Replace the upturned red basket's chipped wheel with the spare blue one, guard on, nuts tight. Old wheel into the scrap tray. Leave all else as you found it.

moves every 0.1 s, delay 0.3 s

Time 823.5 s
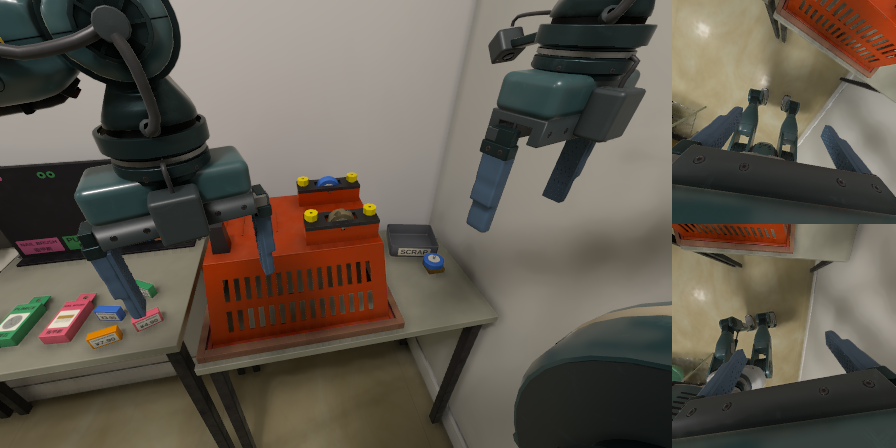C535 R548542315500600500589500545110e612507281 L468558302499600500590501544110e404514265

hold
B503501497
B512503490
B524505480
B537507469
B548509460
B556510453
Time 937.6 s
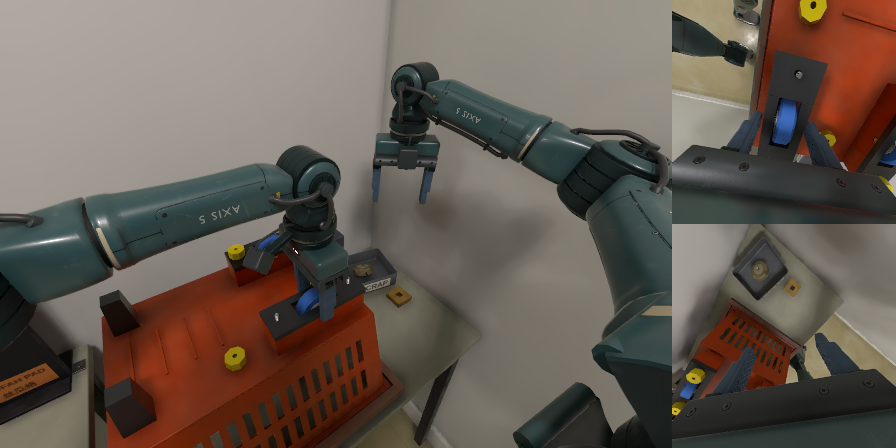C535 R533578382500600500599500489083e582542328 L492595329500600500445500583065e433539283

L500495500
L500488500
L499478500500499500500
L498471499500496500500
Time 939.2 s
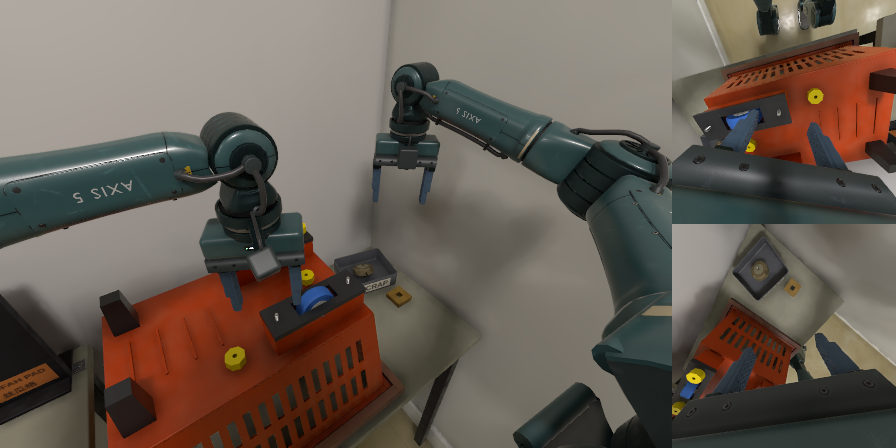C535 R533578382499600500599500489083e582542328 L476583318500600500402500480069e415530276

L484502489499465500500
L487503492499473500500
L492507495500483500500
L496510497500492500500
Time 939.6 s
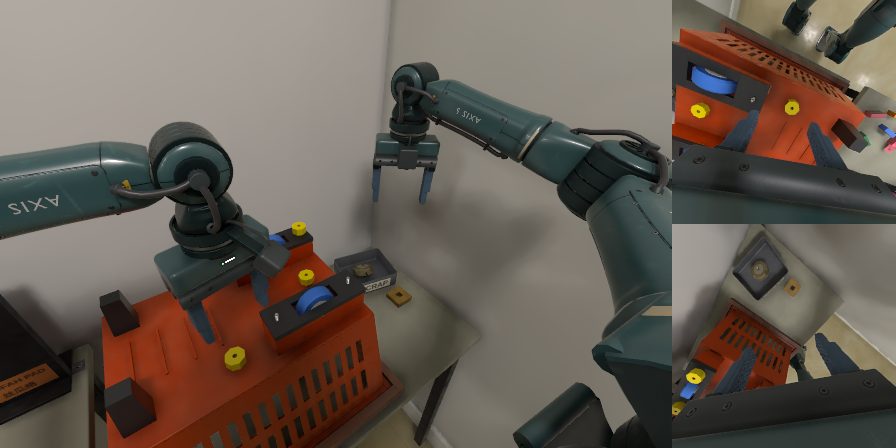C535 R533578382500600500599500489083e582542328 L468584313500600501429500430069e405528271

L499508499500497500500
hold
L500501500
hold
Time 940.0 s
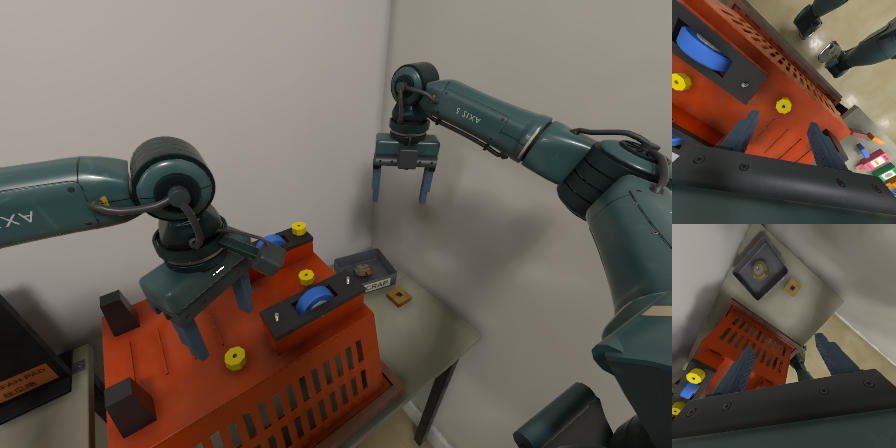C535 R533578382500600500599500489083e582542328 L464587310500600500451500413069e401529269

hold
hold
hold
hold
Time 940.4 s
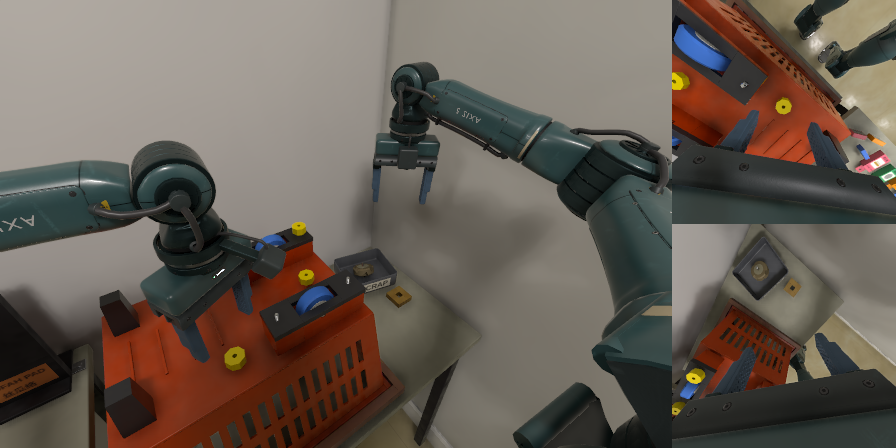C535 R533578382500600500599500489083e582542328 L464587310500600500451500413069e401529269

hold
hold
hold
hold
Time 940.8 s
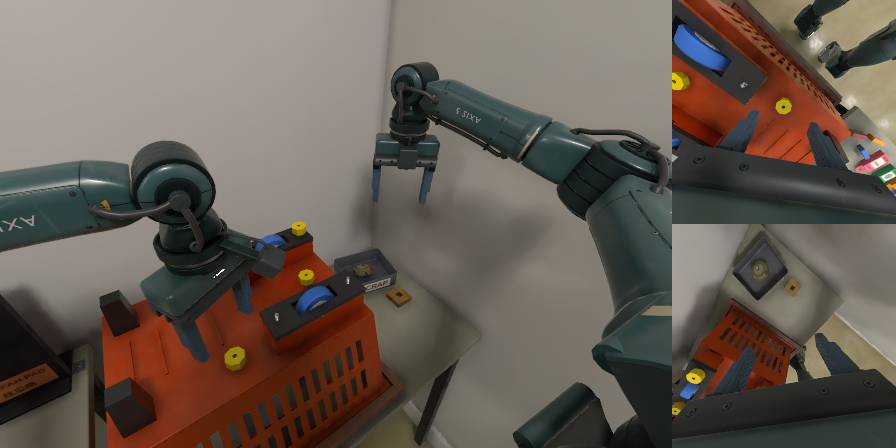C535 R533578382500600500599500489083e582542328 L464587310500600500451500413069e401529269

hold
hold
hold
hold
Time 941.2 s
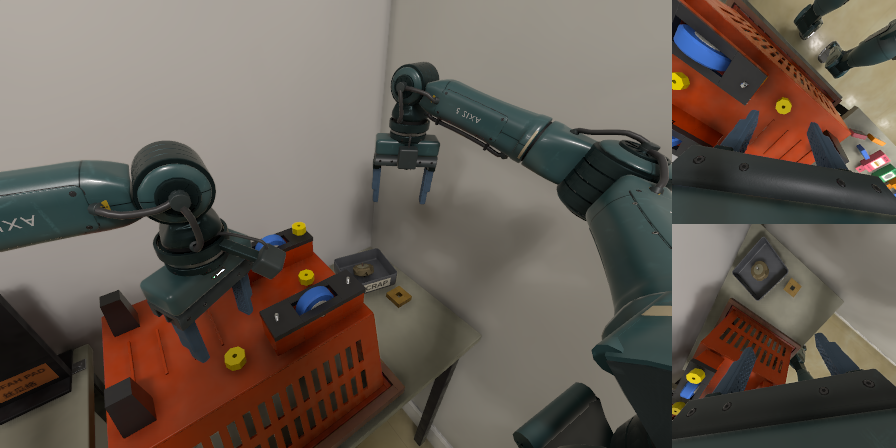C535 R533578382500600500599500489083e582542328 L464587310500600500451500413069e401529269

hold
hold
hold
L500505500500499500473
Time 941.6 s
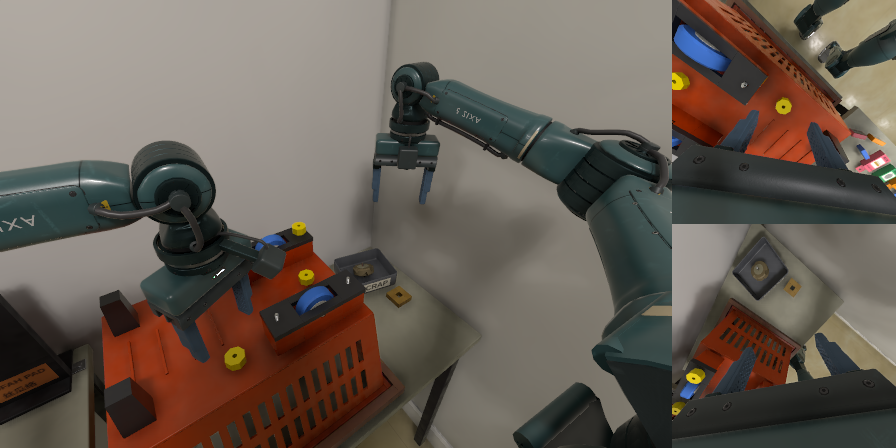C535 R533578382500600500599500489083e582542328 L464587310500600500451500413069e401529269

L500511500
L501517500
L501519501
L500520501
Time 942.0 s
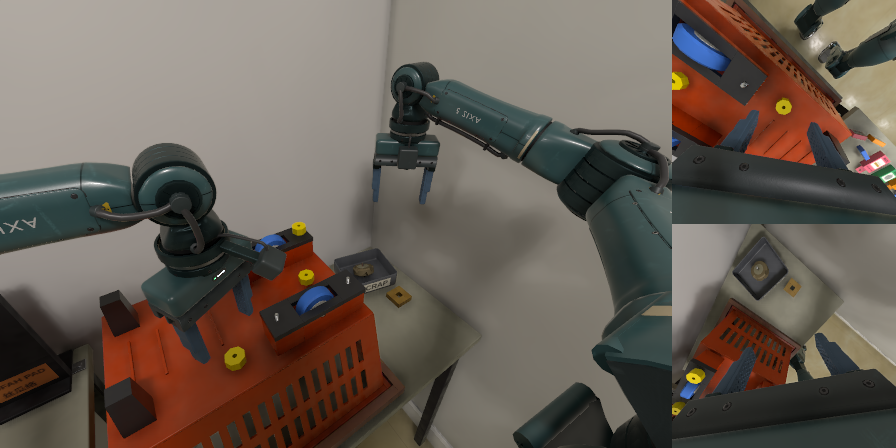C535 R533578382500600500599500489083e582542328 L464589311500600500452500412064e401529269

L500519500
L500519500
L500518500
L499516500
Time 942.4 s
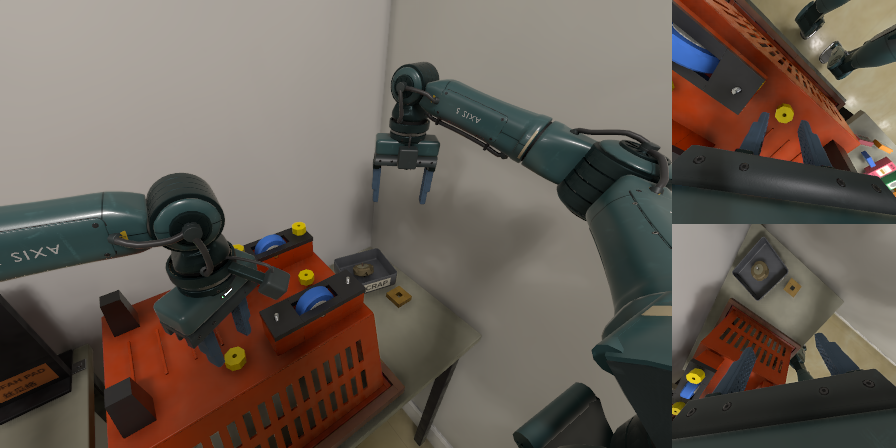C535 R533578382500600500599500489083e582542328 L464596311500600500452500412042e401533269

L500513500
L500508500
hold
hold
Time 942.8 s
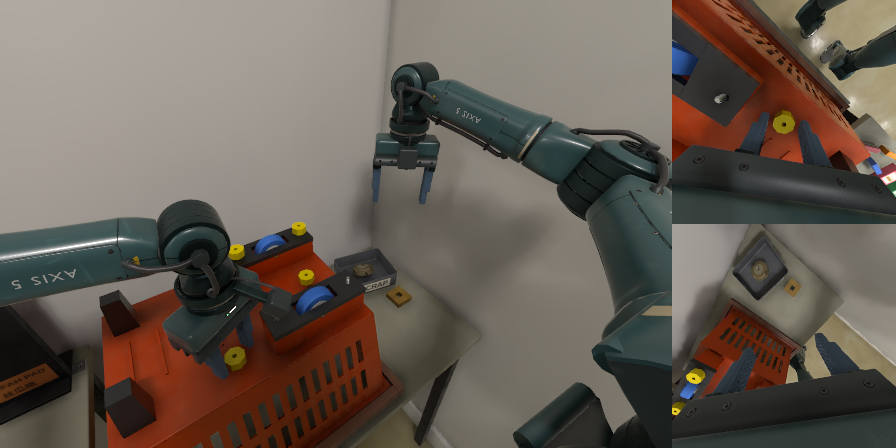C535 R533578382500600500599500489083e582542328 L464603311500600500452500412042e401537270

L500499500499500500482
hold
hold
hold
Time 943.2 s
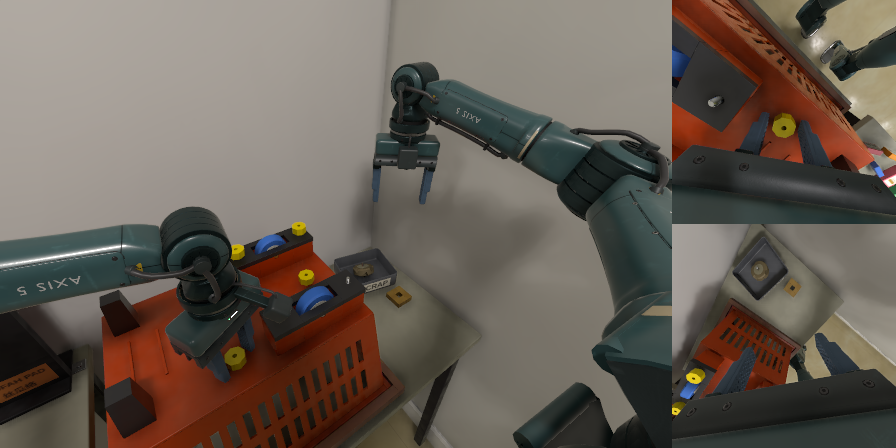C535 R533578382500600500599500489083e582542328 L464605311500600500452500412042e401538270

hold
hold
L500494500
L500485500500498500500
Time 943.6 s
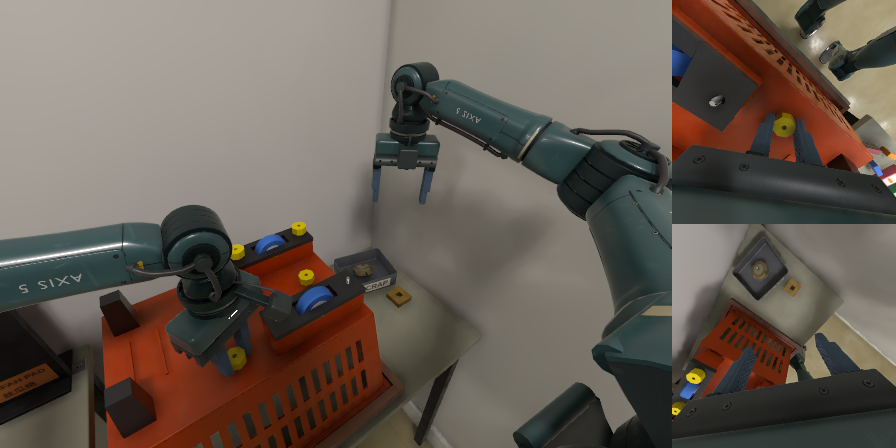C535 R533578382500600500599500489083e582542328 L464605311500600499452499412027e401538270

L500471500501491500500
L501459501501483500500
L506453504500475499500
L514455509500470499500
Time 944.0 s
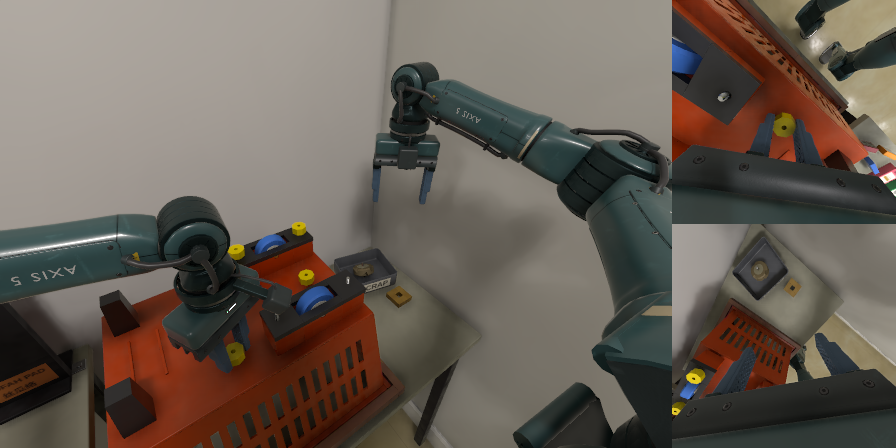C535 R533578382500600500599500489083e582542328 L464601311500600499454499411027e401537270

L526471517500470500500
L533486523500473500500
L528496520500481500500
L518499513500488500500
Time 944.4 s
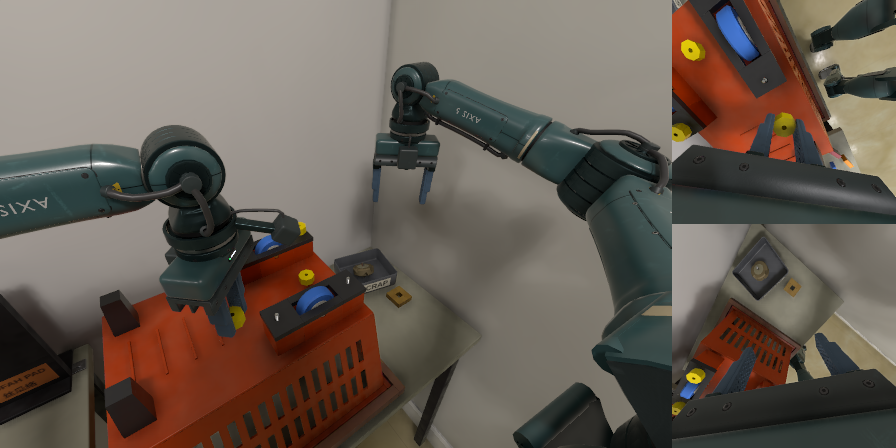C535 R533578382500600500599500489083e582542328 L468582313501600501489501401027e404527270

L508500506
L503500502500498500500
hold
hold
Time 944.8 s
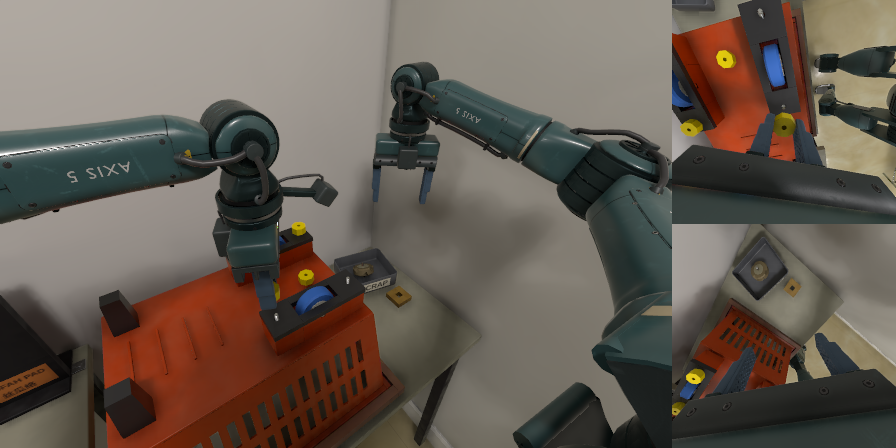C535 R533578382500600500599500489083e582542328 L478581320500600500514500401027e416525276

hold
L500506500
L500511500
L500514500
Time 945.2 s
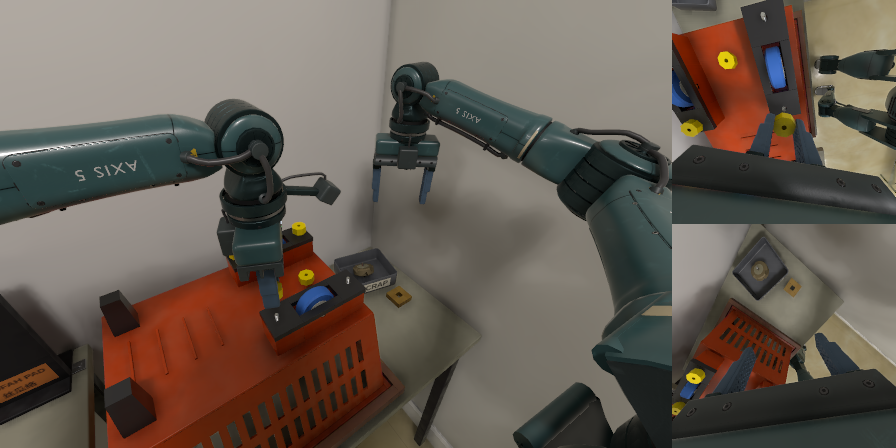C535 R533578382500600500599500489083e582542328 L479581320500600500515500401027e417525276

L499514500
L500513500
L500511500
L500506500
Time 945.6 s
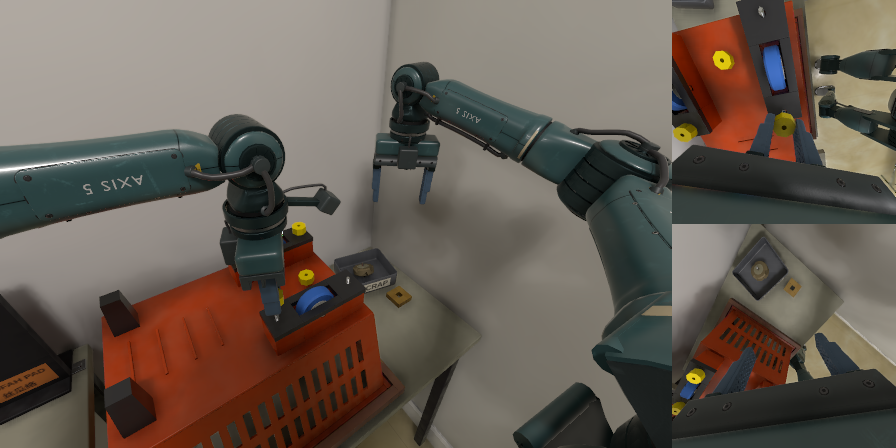C535 R533578382500600500599500489083e582542328 L479585320500600500515500401027e417526277

hold
hold
hold
hold
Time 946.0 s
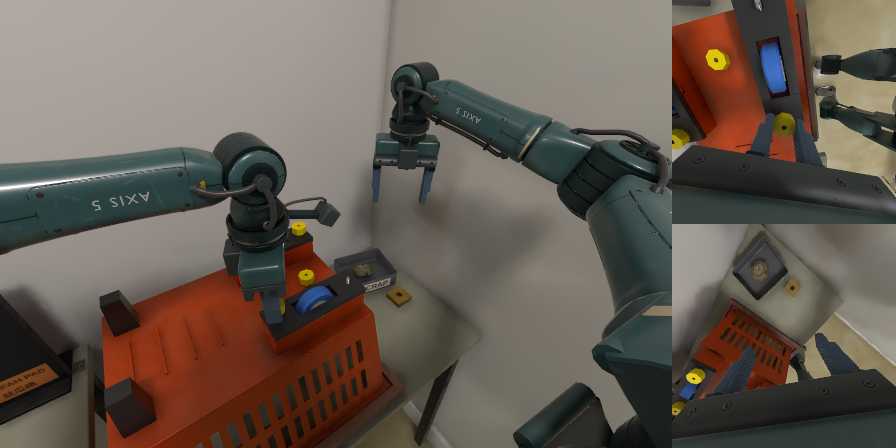C535 R533578382500600500599500489083e582542328 L478589320500600500515500401027e417529277

hold
hold
hold
L500501500
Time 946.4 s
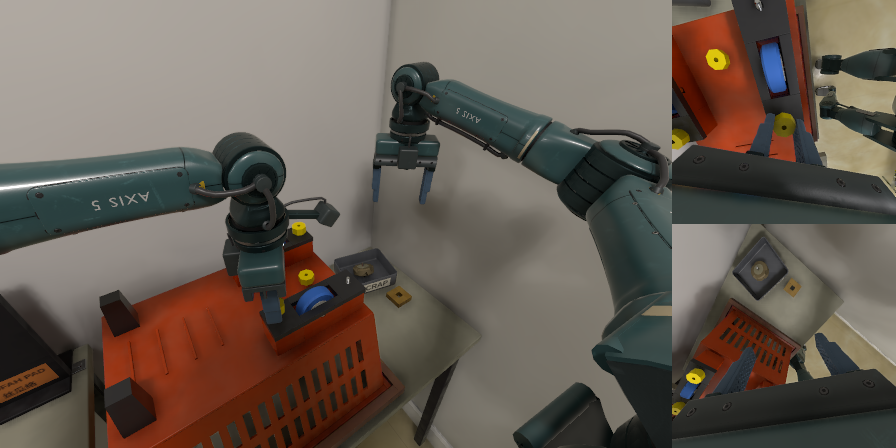C535 R533578382500600500599500489083e582542328 L478589320500600500515500401027e417529277

L500503500500499499500
L500504500500496499500
L500505500500494500500
L500505500500493500500
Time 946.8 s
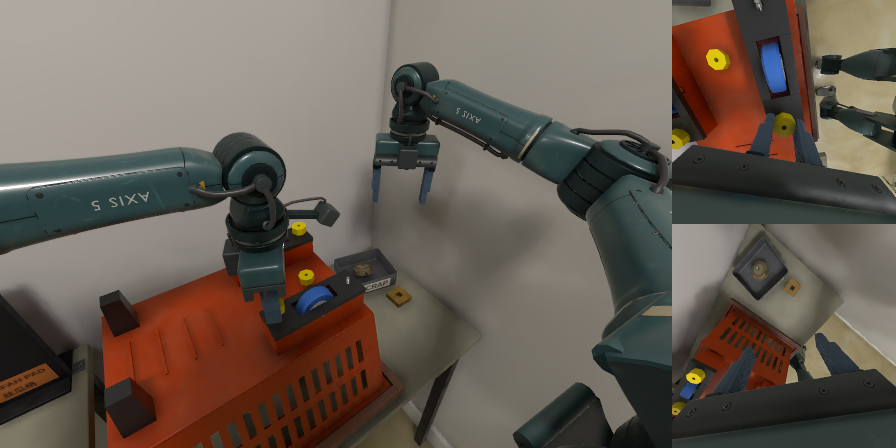C535 R533578382500600500599500489083e582542328 L478589320500600500515500401027e417529277

L500506500500492500500
L500505500500492500500
L500504500500493500500
L500500500500501500500
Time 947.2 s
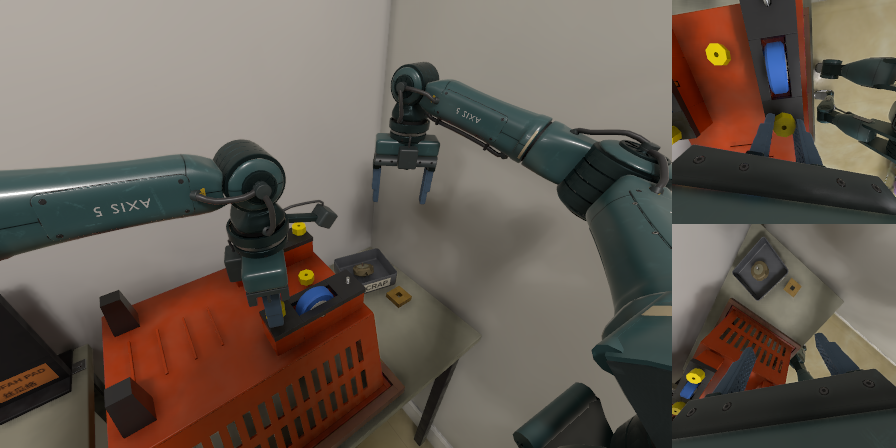C535 R533578382500600500599500489083e582542328 L478591320501600500523500403027e416529277

hold
hold
hold
hold
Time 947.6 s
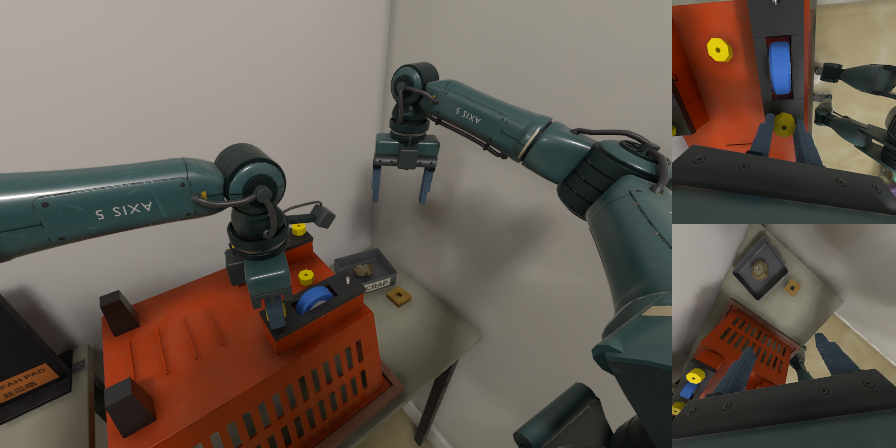C535 R533578382500600500599500489083e582542328 L479591320501600500527500404027e416530277

hold
hold
hold
hold
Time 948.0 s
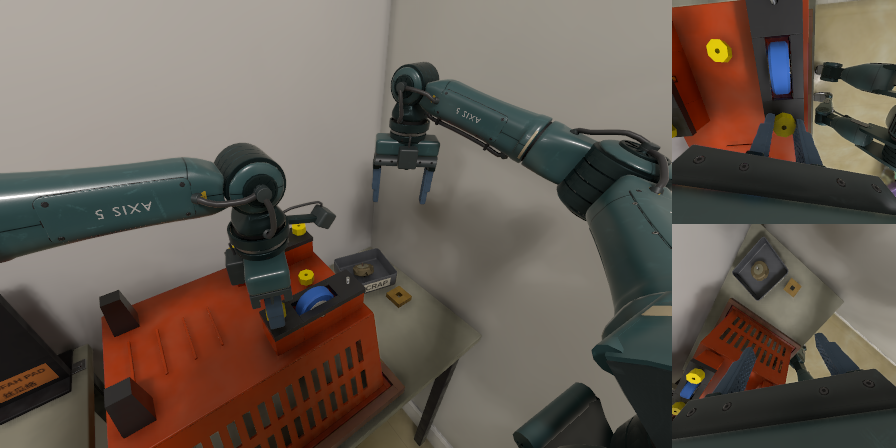C535 R533578382500600500599500489083e582542328 L479591320501600500527500404027e416530277

hold
L499500500500522500500
L499500500500545500500
L499500500500556501500
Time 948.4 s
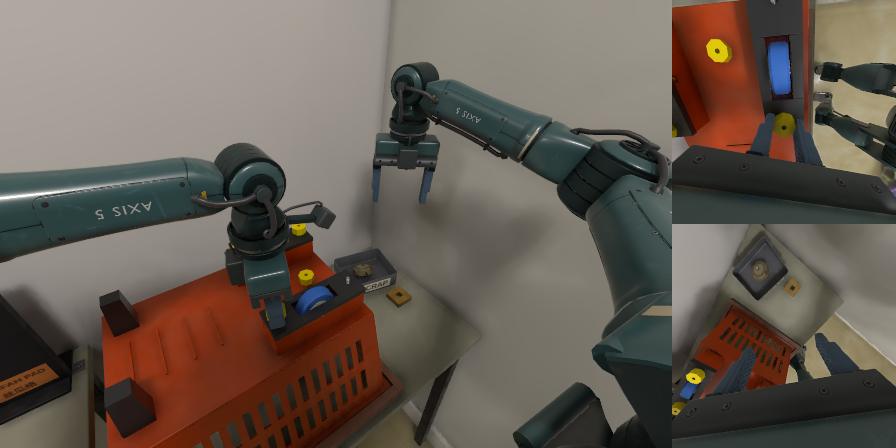C535 R533578382500600500599500489083e582542328 L479591320501600500527500404027e416530277

L499500499500557501500
L499500499500558500500
L499500499501558500500
L499500499501558500500
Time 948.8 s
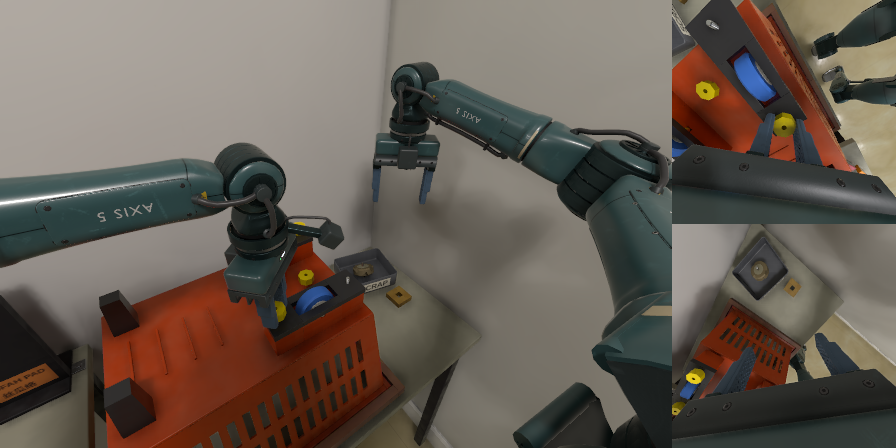C535 R533578382500600500599500489083e582542328 L479591320501600500477500403027e416531277

L499500499501558500500
L499500499500558500500
L499500499500558500500
L499500499500558500500
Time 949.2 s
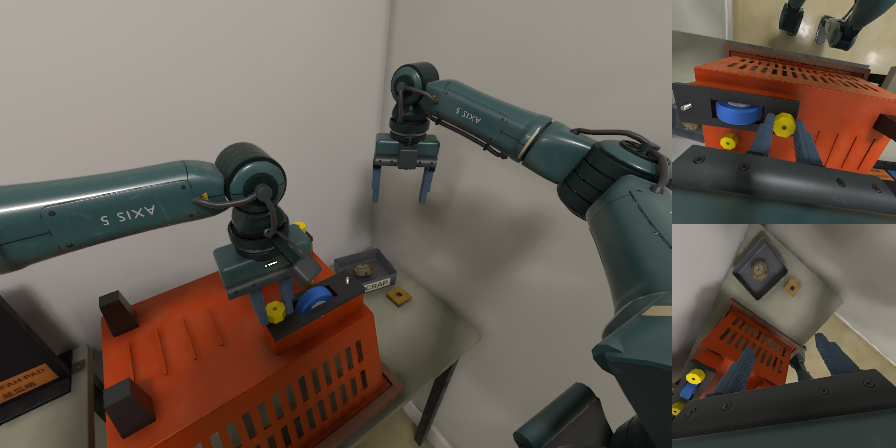C535 R533578382500600500599500489083e582542327 L479591320500600499408500460027e416534277

L498500499500558500500
L498500499500558500500
L498500499500558500500
L498500499500558500500
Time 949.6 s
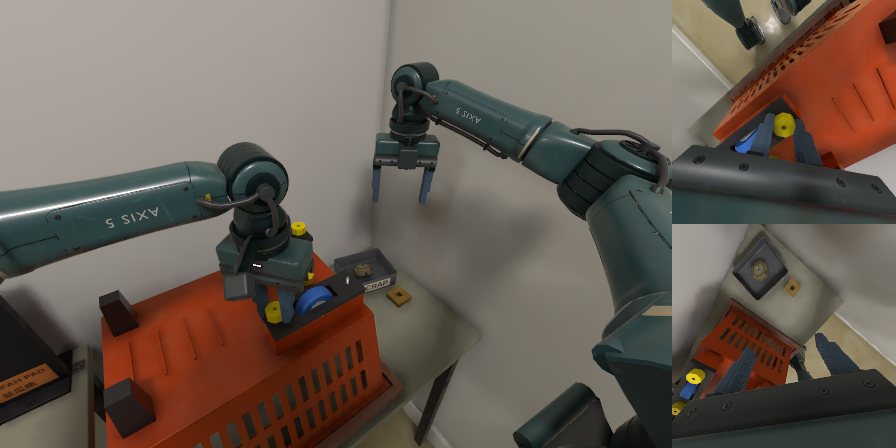C535 R533578382500600500599500489083e582542328 L479591320500600499405500531027e416535278

L498500499500558500500
L498500499500557500500
L498500499500557500500
L498500499500558500500
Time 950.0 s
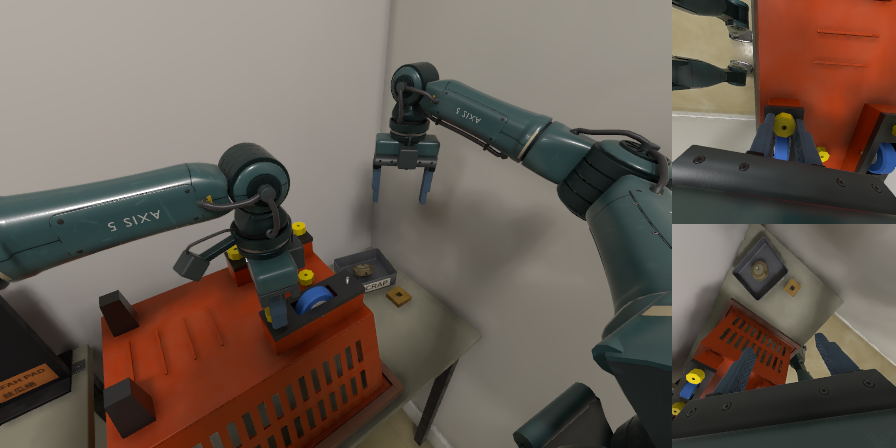C535 R533578382499600500599500489083e582542328 L479591320499600500469500595027e416537278

L498500499500559500500
L498500500500558500500
L498500500500558500500
L498500500500558500500
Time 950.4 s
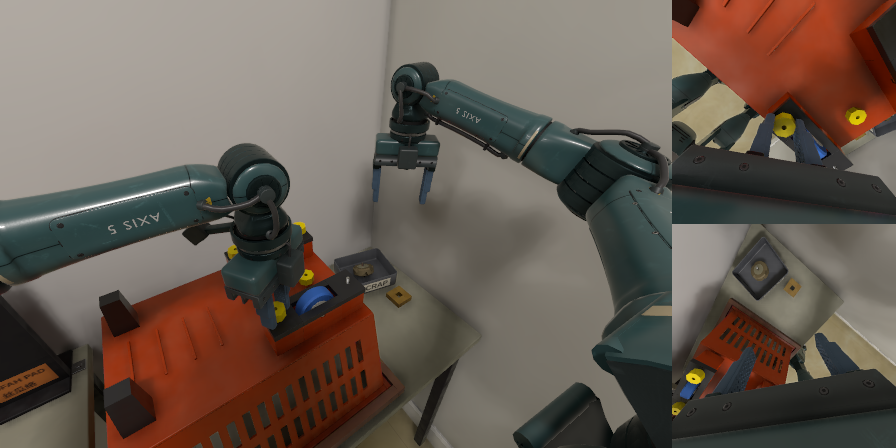C535 R533578382499600500599500489083e582542328 L479591320499600500549500587027e416538278

L498500500500558500500
L498500500500558500500
L498500500500558500500
L498500500500558500500
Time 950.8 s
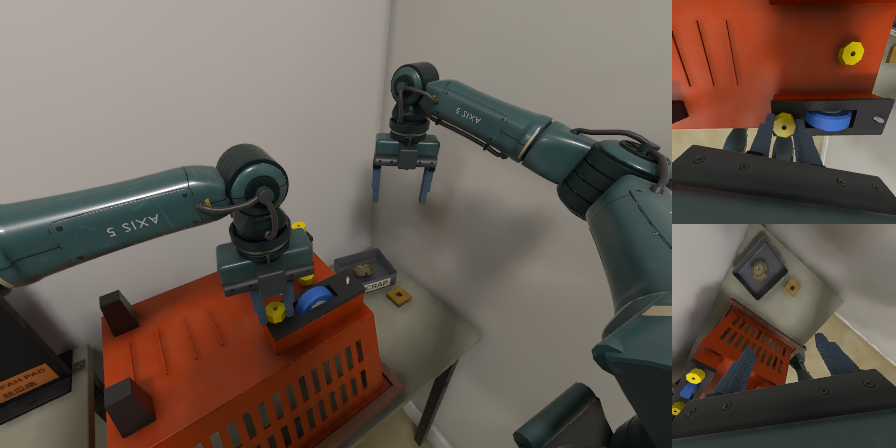C535 R533578382500600500599500489083e582542328 L479591320500600500597500523027e416539278

L498500500500554500510
L499500500500535500500
hold
hold
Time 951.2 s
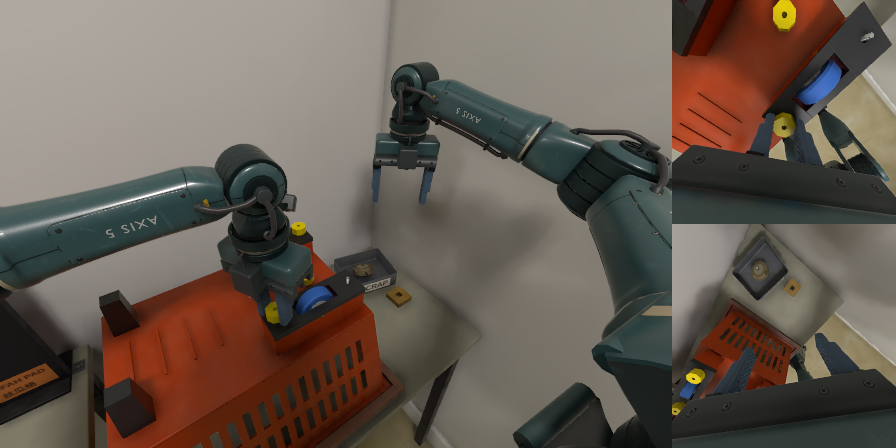C535 R533578382500600500599500489083e582542328 L479591320500600500583500444027e416540278

L500500500500496500500
L500500500500478500500
L500500500500457500500
L500500500500446500500
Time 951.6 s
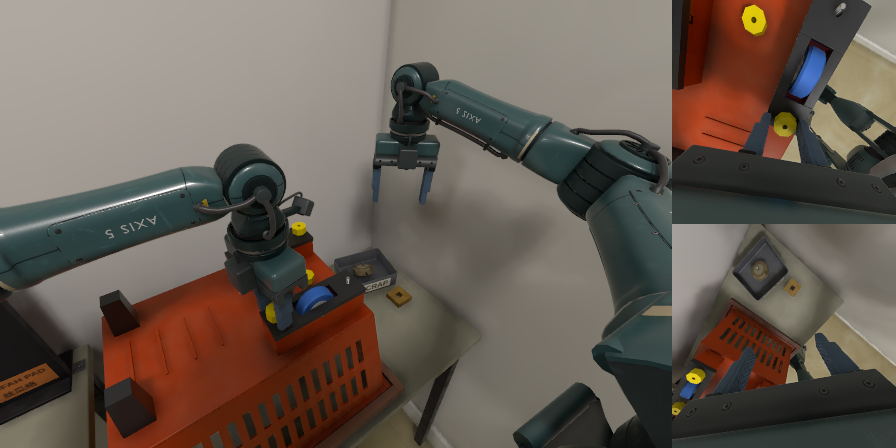C535 R533578382500600500599500489083e582542328 L478591320500600500569500428037e415540278

L500500500500444500500
L500500500500444500500
L500500500500444500500
L500500500500443500500
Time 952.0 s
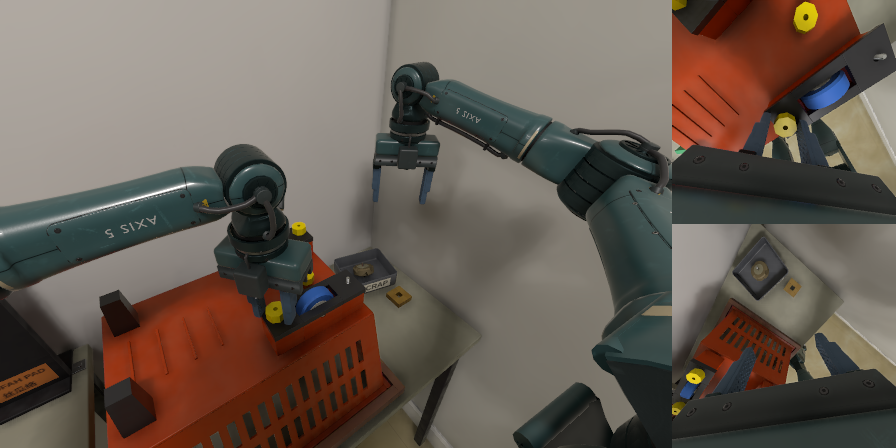C535 R533578382500600500599500489083e582542328 L478592320500600500598500480037e415540278

L500500500500444500500
L500500500500444500500
L500500500500444500500
L500500500500443500500
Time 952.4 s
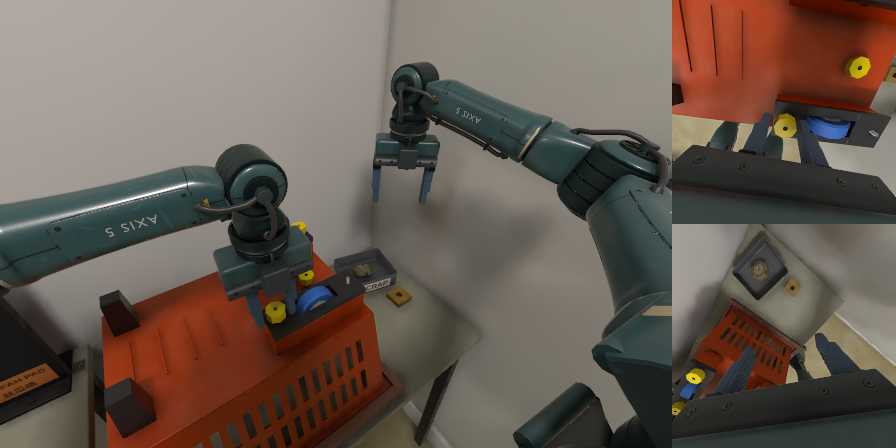C535 R533578382500600500599500489083e582542328 L478592320500600500588500548037e416539278

L500500500500444500500
L500500500500444499500
L500500500500443499500
L500500500500443500500
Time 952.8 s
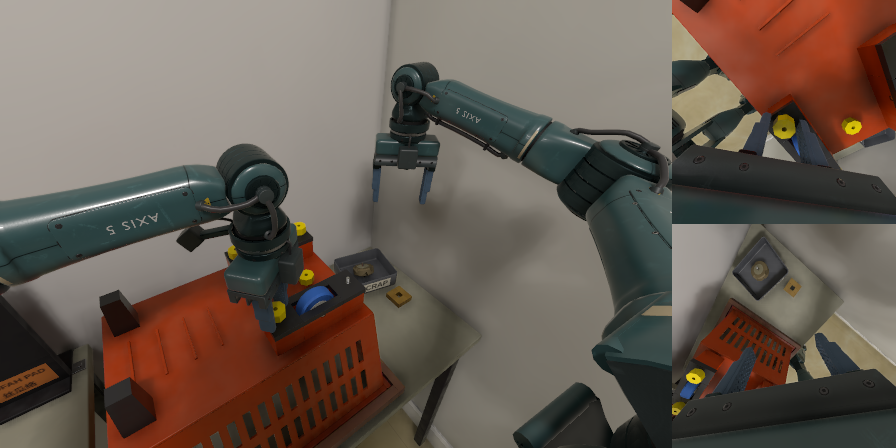C535 R533578382500600500599500489083e582542328 L478592320499600500516500599037e416538278

L500500500500444500500
L500500500500444500500
L500500500499444500500
L500500500499444500500e500493499
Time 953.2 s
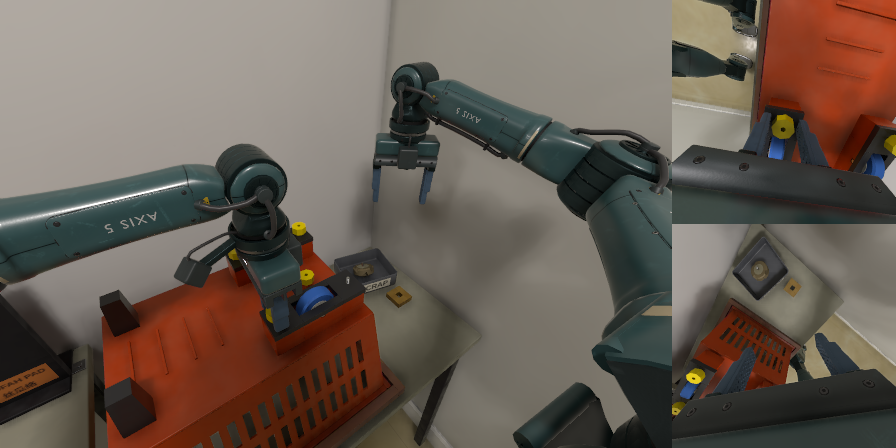C535 R533578382500600500599500489083e582542328 L478592320500600500440500580037e416537278

L500500500500444500500
L500499500500444500500
L500500500500443500500
L500500500500444500500
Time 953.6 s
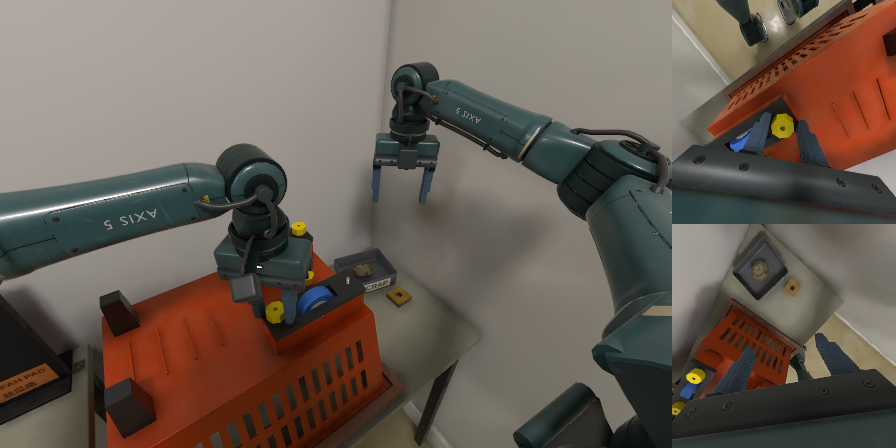C535 R533578382500600500599500489083e582542328 L478592320500600499401500512037e416536278

L500500500500444500500
L500500500500444500500
L500500500500444500500
L500500500500444500500
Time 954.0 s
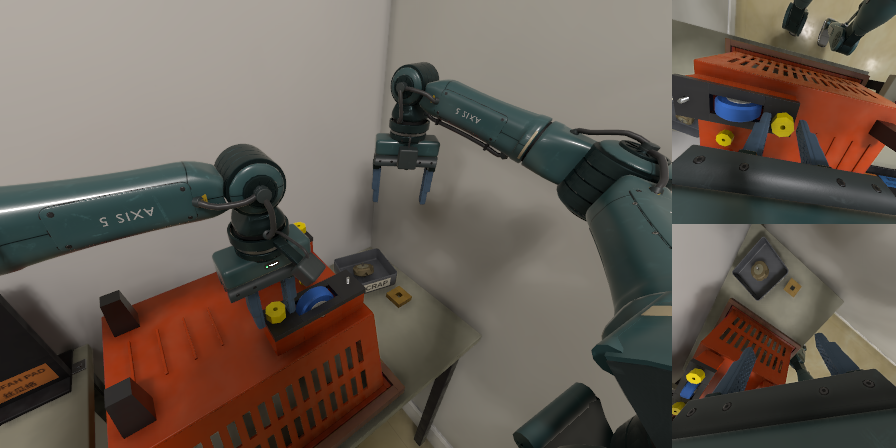C535 R533578382500600500599500489083e582542328 L478592320500600500417500445037e416534278

L500500500500447500500
L501500500500465500500
hold
L500500500
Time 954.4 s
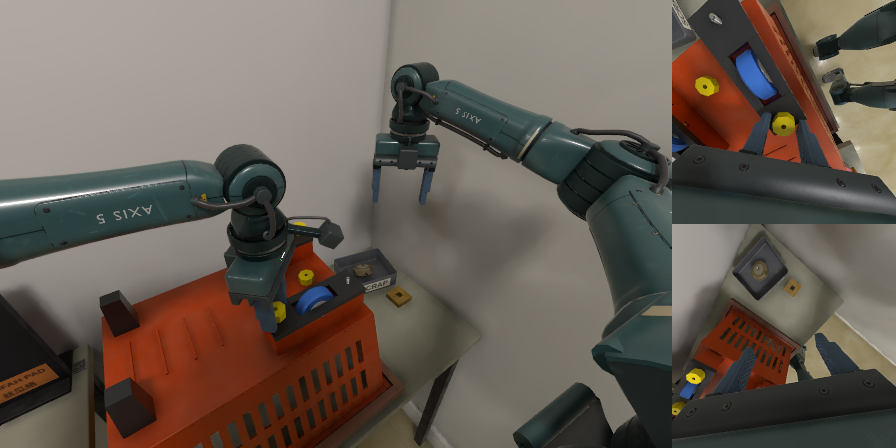C535 R533578382500600500599500489083e582542328 L478592320500600501491501400037e416531277

hold
L499500500500500500487
hold
L500500500
hold
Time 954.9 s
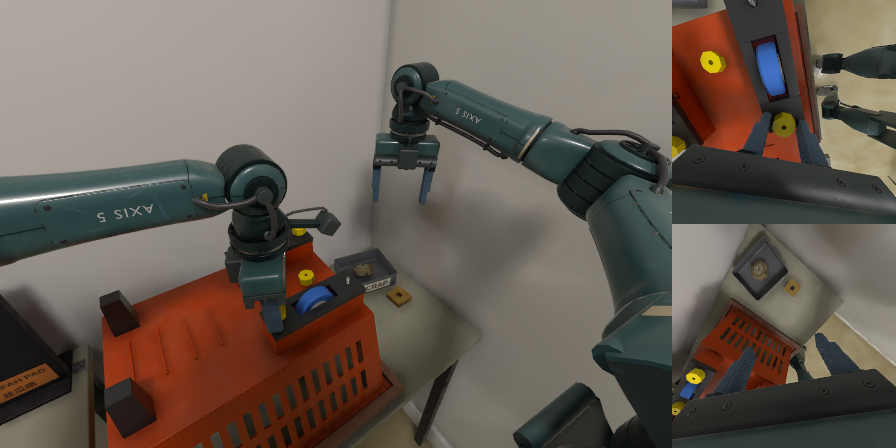C535 R533578382500600500599500489083e582542328 L479592320500600501512501401037e416530277

L500500500500504500500
L500500500500522500500
L500500500500543500500
L500500499500554500500
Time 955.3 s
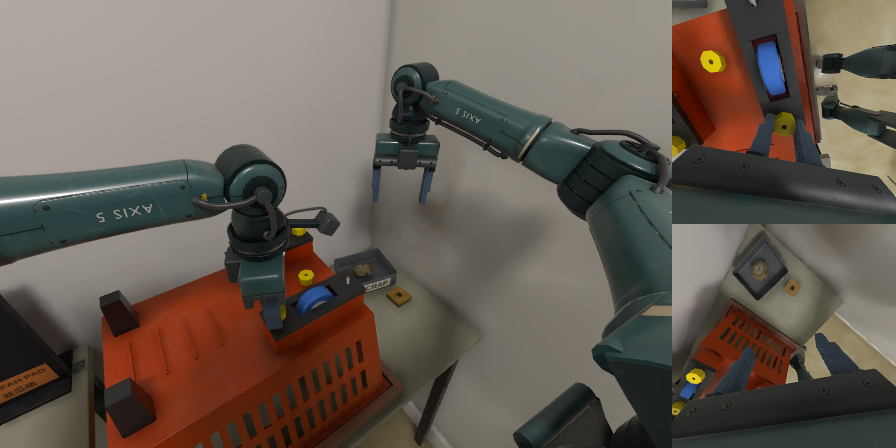C535 R533578382500600500599500489083e582542328 L478592320500600501512501401027e416530277

L500500499500557500500
L500500499500557500500
L500500498500557500500
L500500498500556500500
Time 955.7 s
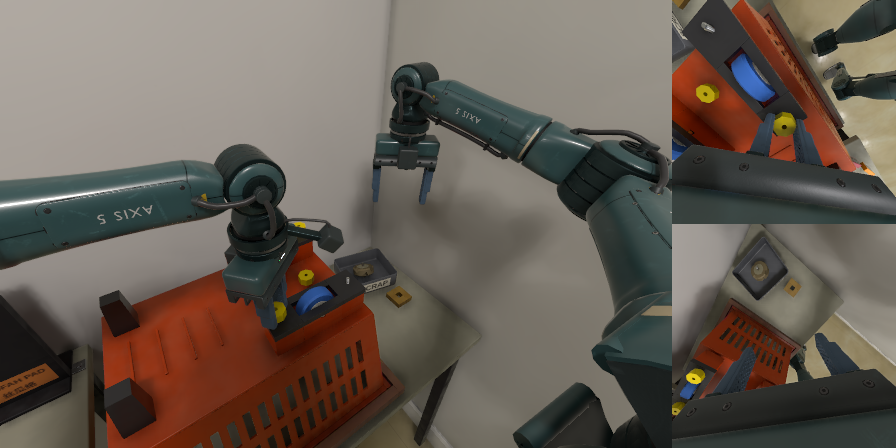C535 R533578382500600500599500489083e582542328 L478592320500600500463501407027e416532277

L500500498500556500500
L499500498500556500500
L499500498500557500500
L498500498500557500500
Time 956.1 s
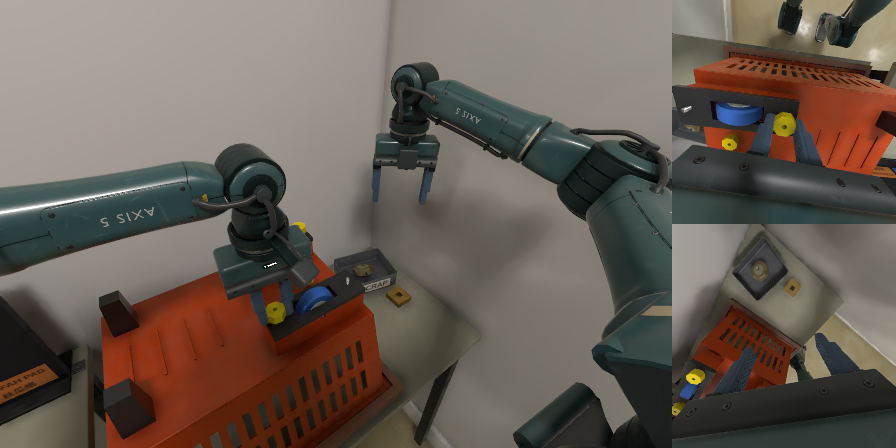C535 R533578382500600500599500489083e582542327 L479592320501600500407500463027e416534277

L498500498500557500500
L498500498500557500500
L498500498500556500500
L497500498501557500500
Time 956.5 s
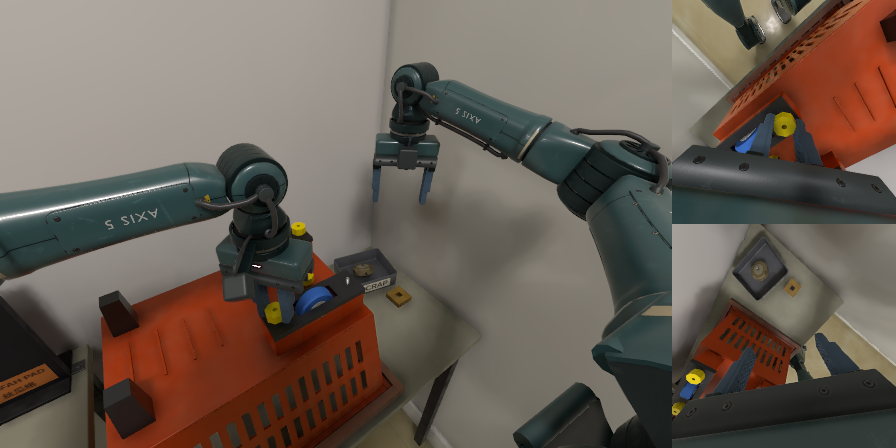C535 R533578382499600500599500489083e582542327 L479592320500600499409500541027e416536278

L497500499501557500500
L497500499500556500500
L497500500500556501500
L497500500501556501500
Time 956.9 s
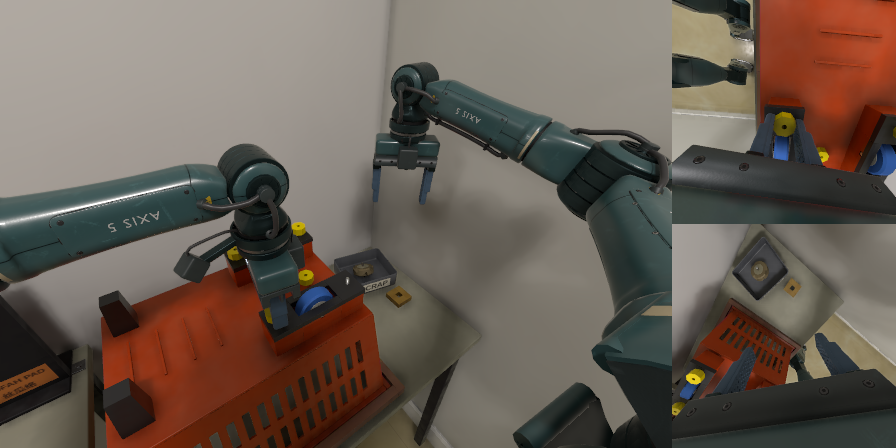C535 R533578382499600500599500489083e582542327 L479592320500600500468500595027e416537278

L497500500501556501500
L497500501501557501500
L497500501501556500500
L497500501501556500500
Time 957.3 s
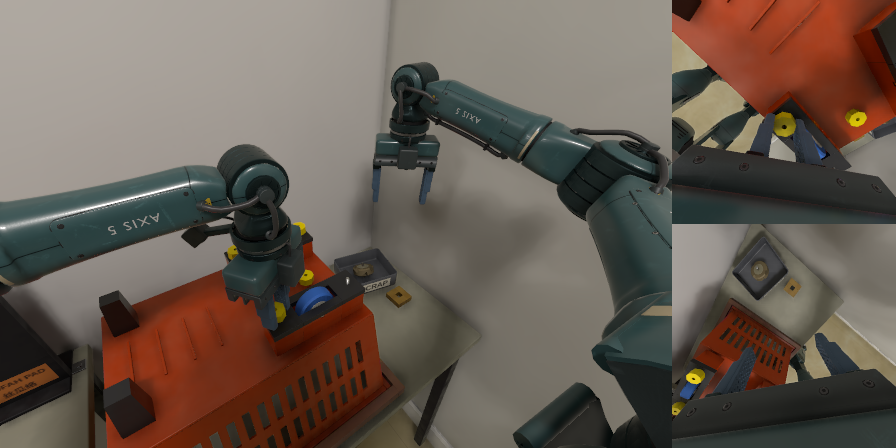C535 R533578382499600500599500489083e582542328 L479592320500600500545500589027e416539278

L498500501501556500500
L498500501501557500500
L498500502501557500500
L499500502501557500500
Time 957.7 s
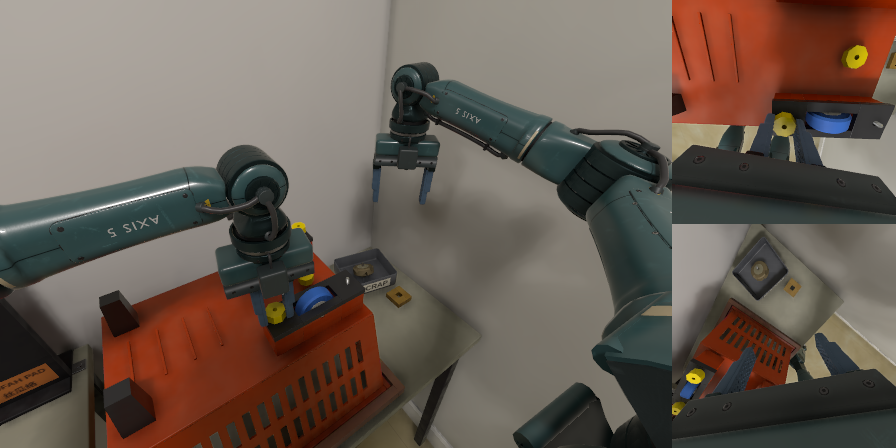C535 R533578382499600500599500489083e582542328 L479592320500600500596500529027e416539278

L499500501501552500510
L499500501501534499500
L500500501
hold
